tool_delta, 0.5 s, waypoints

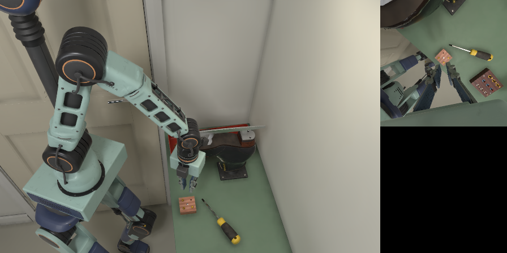R -8 953 545, -1 100 0, 92 0 -39, 18. Base. Camera 1891, 0 76 65, 100 0 0

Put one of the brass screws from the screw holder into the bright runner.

R477494600500500440500 B500500500
